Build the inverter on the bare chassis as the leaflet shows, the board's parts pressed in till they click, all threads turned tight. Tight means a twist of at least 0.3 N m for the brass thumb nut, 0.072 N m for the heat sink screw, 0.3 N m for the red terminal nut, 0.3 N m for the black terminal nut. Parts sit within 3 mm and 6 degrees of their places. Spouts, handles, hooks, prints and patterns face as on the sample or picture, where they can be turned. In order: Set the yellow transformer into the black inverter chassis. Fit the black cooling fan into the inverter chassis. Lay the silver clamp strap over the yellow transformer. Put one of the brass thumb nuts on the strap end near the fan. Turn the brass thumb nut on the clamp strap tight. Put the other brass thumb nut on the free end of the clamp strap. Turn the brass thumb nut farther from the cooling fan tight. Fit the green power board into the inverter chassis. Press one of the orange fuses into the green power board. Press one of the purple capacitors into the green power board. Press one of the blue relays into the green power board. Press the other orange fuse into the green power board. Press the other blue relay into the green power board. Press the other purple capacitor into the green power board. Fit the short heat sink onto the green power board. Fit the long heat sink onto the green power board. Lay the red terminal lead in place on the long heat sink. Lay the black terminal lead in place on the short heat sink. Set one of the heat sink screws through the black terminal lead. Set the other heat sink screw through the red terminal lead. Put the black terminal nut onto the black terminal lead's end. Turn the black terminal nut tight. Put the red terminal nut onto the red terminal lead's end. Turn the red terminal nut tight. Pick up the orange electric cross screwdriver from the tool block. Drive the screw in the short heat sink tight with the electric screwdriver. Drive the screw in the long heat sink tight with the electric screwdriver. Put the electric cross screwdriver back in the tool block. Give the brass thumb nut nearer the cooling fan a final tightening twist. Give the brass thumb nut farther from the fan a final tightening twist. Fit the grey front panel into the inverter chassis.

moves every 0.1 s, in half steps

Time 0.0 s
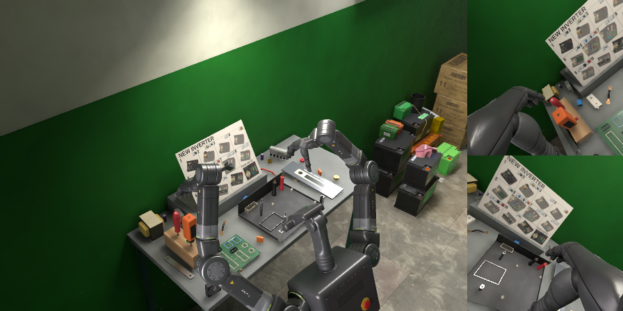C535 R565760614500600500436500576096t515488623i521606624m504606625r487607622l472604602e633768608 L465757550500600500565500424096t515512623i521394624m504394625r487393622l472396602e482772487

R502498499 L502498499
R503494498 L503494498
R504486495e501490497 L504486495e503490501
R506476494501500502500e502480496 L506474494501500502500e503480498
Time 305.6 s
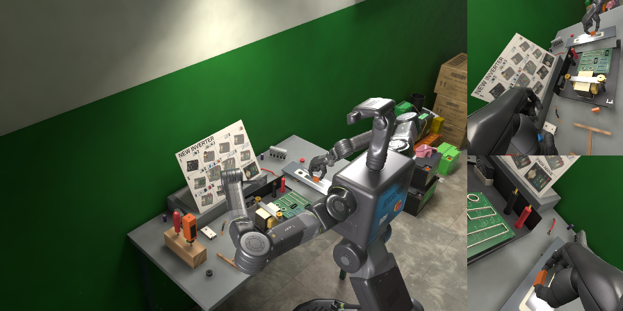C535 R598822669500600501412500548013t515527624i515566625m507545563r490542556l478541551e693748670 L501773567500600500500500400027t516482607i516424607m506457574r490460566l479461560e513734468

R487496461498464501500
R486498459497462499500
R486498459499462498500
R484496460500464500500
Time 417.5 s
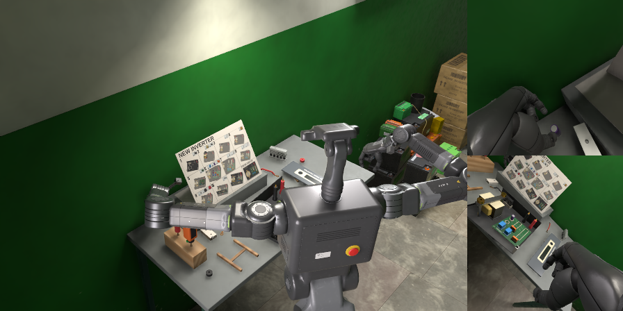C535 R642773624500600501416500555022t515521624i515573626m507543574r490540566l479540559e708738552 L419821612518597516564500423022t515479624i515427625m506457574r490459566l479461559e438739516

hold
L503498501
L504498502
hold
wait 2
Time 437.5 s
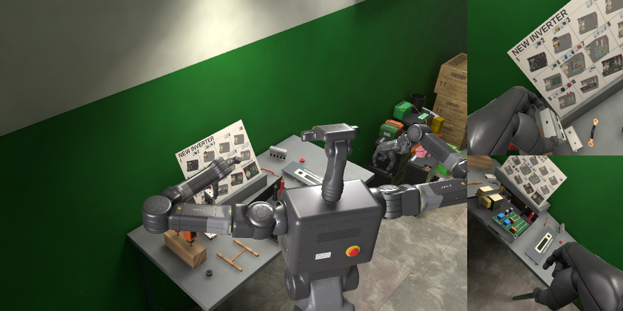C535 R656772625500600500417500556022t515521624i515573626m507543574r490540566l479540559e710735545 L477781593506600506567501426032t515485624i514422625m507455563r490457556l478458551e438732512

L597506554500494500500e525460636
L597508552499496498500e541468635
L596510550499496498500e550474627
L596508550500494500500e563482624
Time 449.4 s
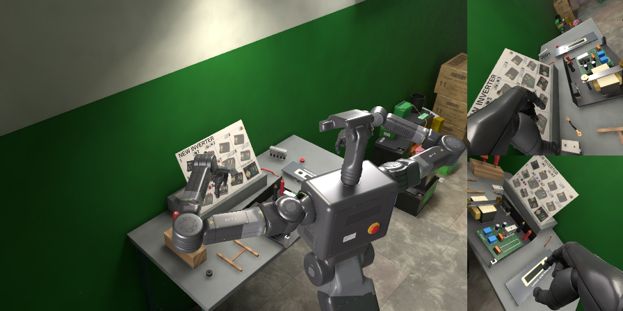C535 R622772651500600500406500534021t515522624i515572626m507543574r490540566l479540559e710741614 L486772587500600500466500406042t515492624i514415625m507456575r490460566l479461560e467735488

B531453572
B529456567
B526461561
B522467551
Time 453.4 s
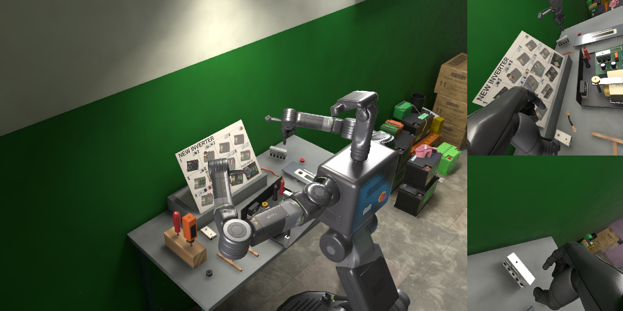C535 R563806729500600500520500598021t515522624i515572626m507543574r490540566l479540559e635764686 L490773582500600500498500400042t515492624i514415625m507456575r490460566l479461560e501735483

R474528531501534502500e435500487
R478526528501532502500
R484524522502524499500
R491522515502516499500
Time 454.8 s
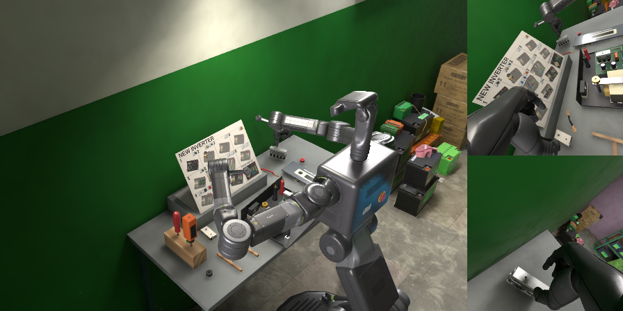C535 R558814736500600500545500589021t515522624i515572626m507543574r490540566l479540559e620765682 L490773582500600500498500400042t515492624i514415625m507456575r490460566l479461560e501736483

hold
hold
R500524500
R500548500
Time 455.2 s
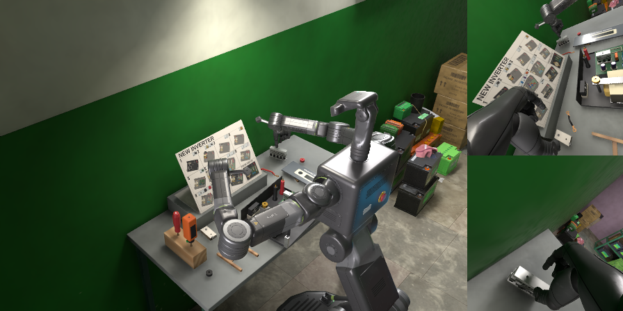C535 R557818736500600500545500589021t515522624i515572626m507543574r490540566l479540559e619766682 L490773582500600500498500400042t515492624i514415625m507456575r490460566l479461560e501736483

R502554499
R502540499
R503522501
hold
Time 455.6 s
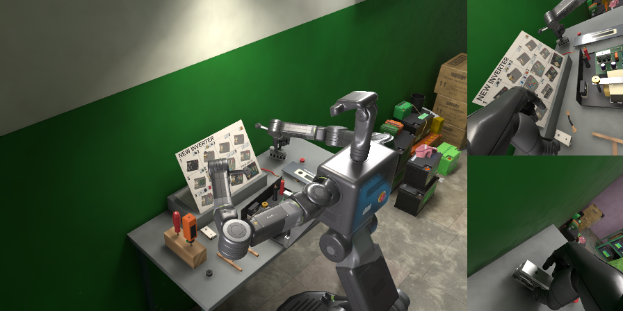C535 R557826736500600500545500589021t515522624i515572626m507543574r490540566l479540559e618770680 L490773582500600500498500400042t515492624i514415625m507456575r490460566l479461560e501736483

R503498501
hold
Rt500502500i500497500
Rt500504500i500495500
Rt500504500i500495500
Rt500504500i500495500
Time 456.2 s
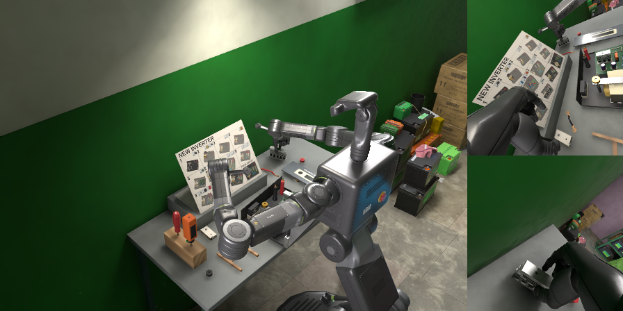C535 R557826736500600500545500589016t515525624i515568626m507543574r490540566l479540559e618770680 L490773582500600500498500400042t515492624i514415625m507456575r490460566l479461560e501736483

Rt500504500i500495500
Rt500504500i500494500
Rt500504500i500494500
Rt500504500i501494500
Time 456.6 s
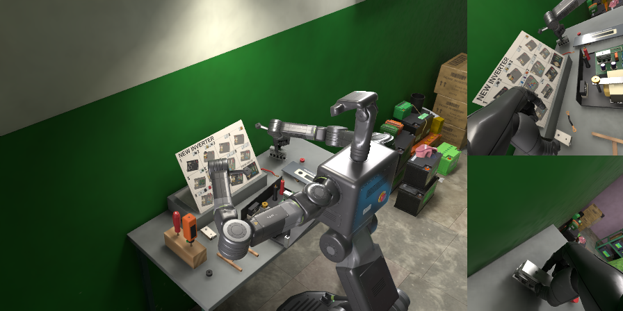C535 R557825736500600500545500589010t515528624i515563626m507543574r490540566l479540559e618770680 L490773582500600500498500400042t515492624i514415625m507456575r490460566l479461560e501736483

Rt500509498i501490497m500500499r500500499
Rt502520493i503481492m500500497r500500497l500500498
Rt503529488i505474487
Rt503528489m500500497r500500497l501500497
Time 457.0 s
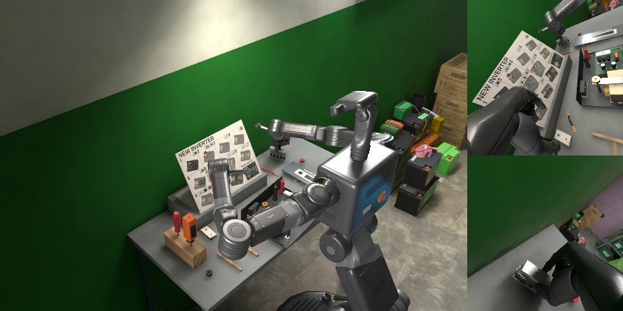C535 R557826736500600500545500589007t515530624i515561625m507544572r490540564l479540558e618770680 L490773582500600500498500400042t515492624i514415625m507456575r490460566l479461560e501736483

Rt503528489i505473488m500500497r500500497
Rm500500497l501501498
Rm500500497r500500497l500500498
R503494501
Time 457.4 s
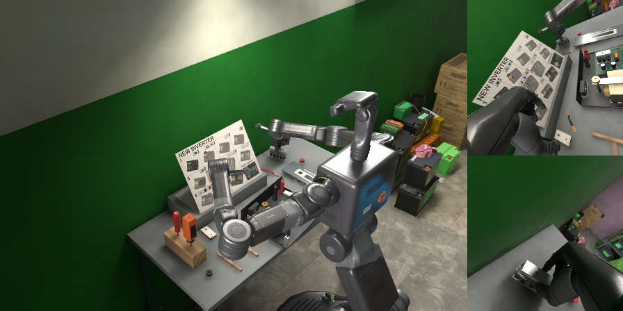C535 R557826736500600500545500589007t515530624i516561625m507544568r491540561l479540555e618770680 L490773582500600500498500400042t515492624i514415625m507456575r490460566l479461560e501736483

R503474501m500500497r500500497l500500498
R502450499500498500500
R505434490500490500500m500500497r499501498l500501498
R507434474500480500500e540478522
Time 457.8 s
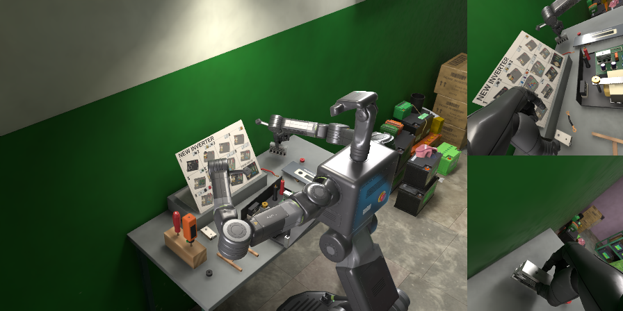C535 R557819736500600500544500590007t515531624i516561625m507544566r491540558l479540553e621767682 L490773582500600500498500400042t515492624i514415625m507456575r490460566l479461560e501736483

R511456462500470500500
R512482459498464501500m500501498r500501499l500501499
R511496457497462499500
R511496457498462501500
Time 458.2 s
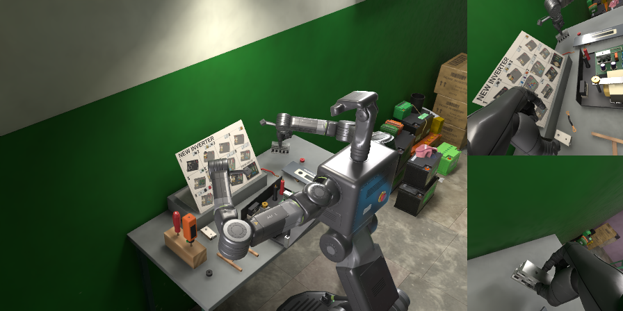C535 R559812726500600500518500598007t515531624i516561625m507545563r490541557l478542551e632766685 L490773582500600500498500400042t515492624i514415625m507456575r490460566l479461560e501736483

R511496457500462500500r500501499
R511498457500462500500
R509496459500464500500
R509496459498464501500e544492505
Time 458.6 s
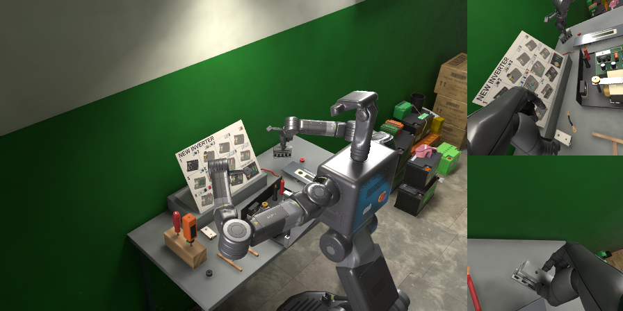C535 R561811717500600501491499600007t515531624i516561625m507545562r490542556l478542551e643767686 L490773582500600500498500400042t515492624i514415625m507456575r490460566l479461560e501735483

R509496459498462501500
R510496460500462500500
R510496460500462500500
R510496460498462501500
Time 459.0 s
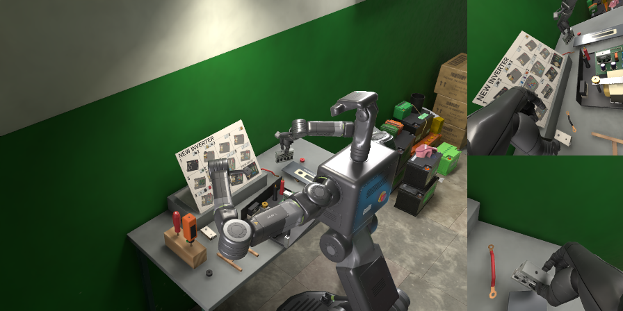C535 R562811710500600501466500594007t515531624i516561625m507545562r490542556l478542551e651766687 L490773582500600500498500400042t515492624i514415625m507456575r490460566l479461560e501736483

R511496457498462501500
R511496457500462500500
R510496456500462500500
R509496459500464500500
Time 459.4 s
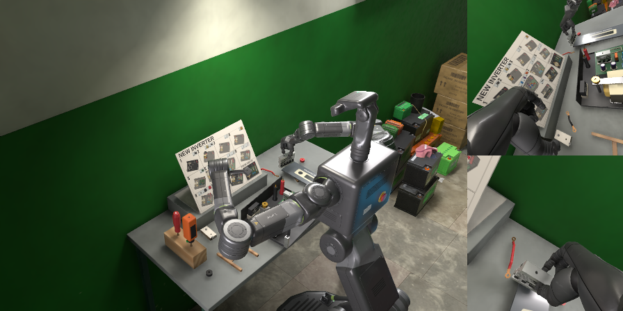C535 R564811699500600500438500579007t515531624i516561625m507545562r490542556l478542551e659764686 L490773582500600500498500400042t515492624i514415625m507456575r490460566l479461560e501736483

R511496457497464499500
R510496456497462499500
R510496456500462500500e525486498
R511496457500462500500e523484499
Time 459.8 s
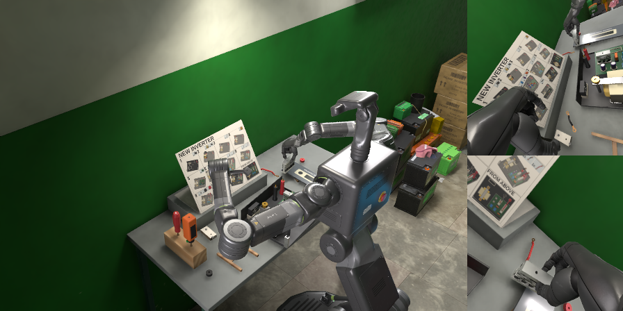C535 R566810691500600500421500561007t515531624i516561625m507545562r490542556l478542551e665762686 L490773582500600500498500400042t515492624i514415625m507456575r490460566l479461560e501735483

R511496457498462501500e522486498
R510496456498462501500t504527490r500501499
R508496457500462500500
R509498459500464500500
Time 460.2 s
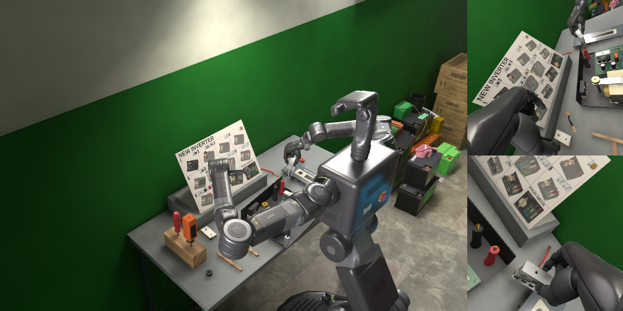C535 R568810681500600500406500533007t516530624i516561625m507545562r490543556l478542551e669760685 L490773582500600500498500400042t515492624i514415625m507456575r490460566l479461560e501735483

R509496459498464501500
R510496456498462501500
R509496459500462500500
R509496459500462500500
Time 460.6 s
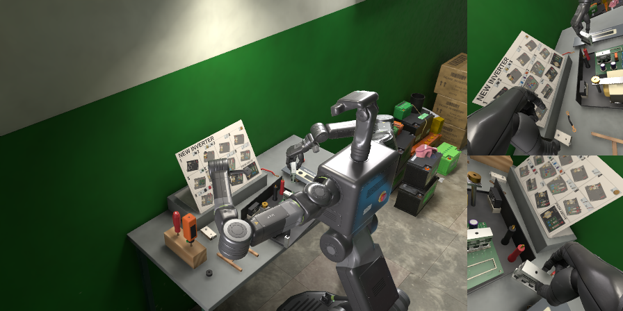C535 R570809671500600500400500506007t516530624i516561625m507545562r490543556l478542551e671759685 L490773582500600500498500400042t515492624i514415625m507456575r490460566l479461560e501735483

R509496459500462500500
R510496460500462500500
R508496461500464500500
R507496460497464499500
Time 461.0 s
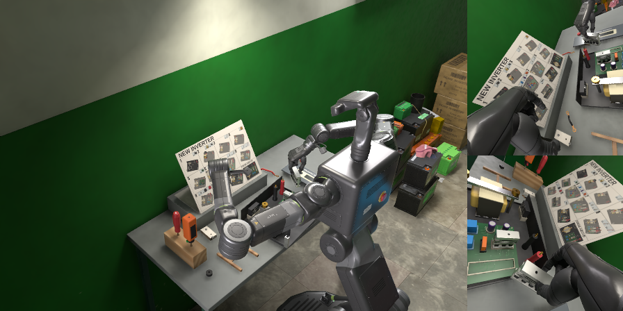C535 R572809663500600501402500478007t516530624i516561625m507545562r490543556l478542551e671758685 L490773582500600500498500400042t515492624i514415625m507456575r490460566l479461560e501735483

R507496460497462499500
R508496461500462500500
R510496460500462500500
R509496459500462500500
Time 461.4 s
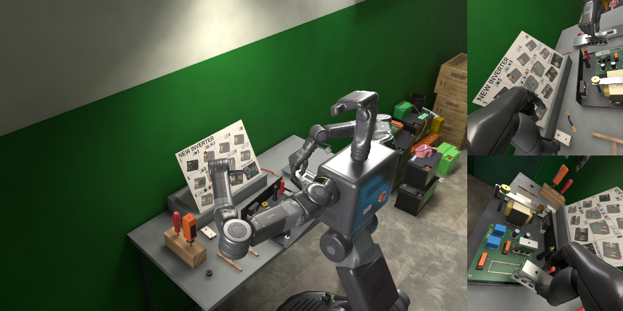C535 R573809654500600500412500452007t516530624i516561625m507545562r490543556l478542551e668759686 L490773582500600500498500400042t515492624i514415625m507456575r490460566l479461560e501735483

R508496457500462500500e478498507
R510498456500462500500
R509504459500464500500
R508514461499468498500
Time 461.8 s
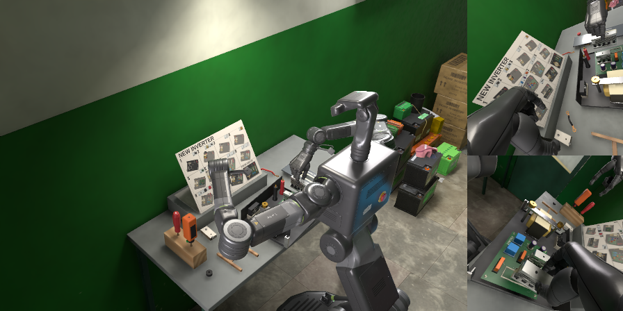C535 R575809644500600500429500429007t516530624i516561625m507545562r490543556l478542551e663760687 L490773582500600500498500400042t515492624i514415625m507456575r490460566l479461560e501735483

R505526475499480498500
R503534491498492501500
R503524498498498501500
Rt504528489
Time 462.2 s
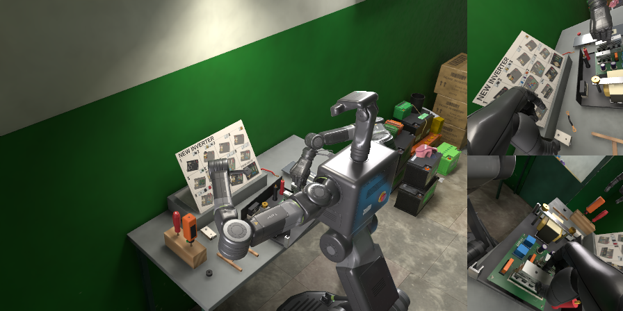C535 R575815641500600499437500423007t516530624i516561625m507545562r490543556l478542551e662763686 L490773582500600500498500400042t515492624i514415625m507456575r490460566l479461560e501735483

hold
hold
hold
hold
R499498503
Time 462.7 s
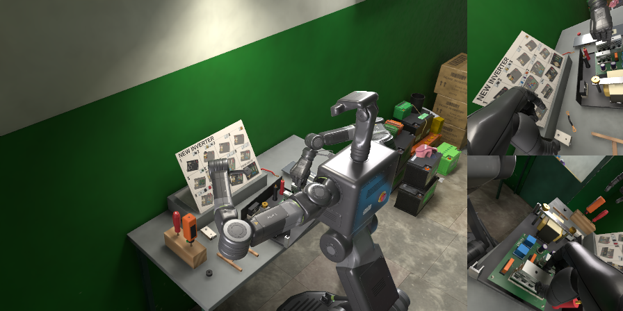C535 R576815641500600499436500423007t516530624i516561625m507545562r490543556l478542551e662763686 L490773582500600500498500400042t515492624i514415625m507456575r490460566l479461560e501735483

hold
hold
hold
R500500500501500502500
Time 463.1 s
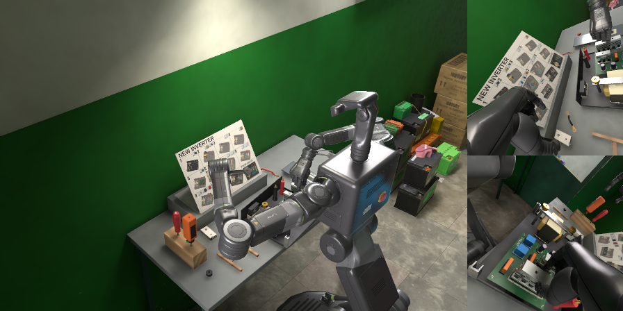C535 R575815641500600499436500423007t516530624i516561625m507545562r490543556l478542551e661763686 L490773582500600500498500400042t515492624i514415625m507456575r490460566l479461560e501735483

R500504500
R502510499502500503500
R503510501
R503510501
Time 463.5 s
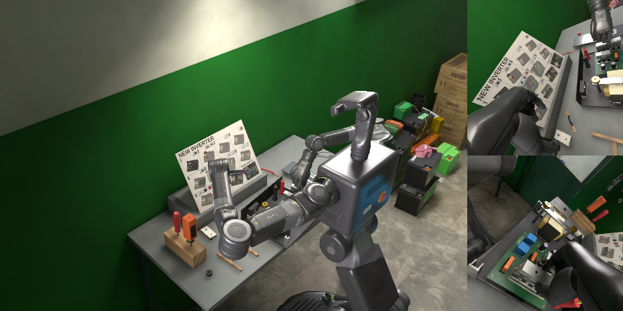C535 R575817641498600501437500423007t516530624i516561625m507545562r490543556l478542551e662764686 L490773582500600500498500400042t515492624i514415625m507456575r490460566l479461560e501735483

R501510502
R500510500
R502508499
R503504501
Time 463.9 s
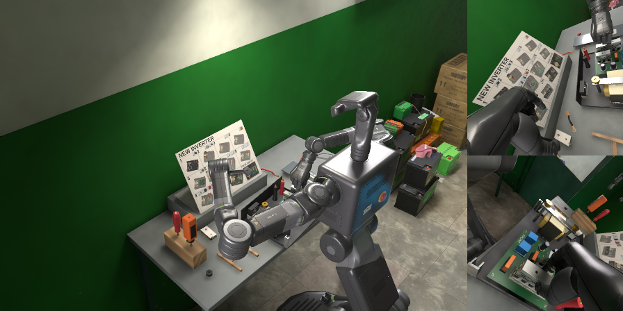C535 R575819641498600501436499423007t516530624i516561625m507545562r490543556l478542551e662765686 L490773582500600500498500400042t515492624i514415625m507456575r490460566l479461560e501735483

R501498502
hold
hold
hold
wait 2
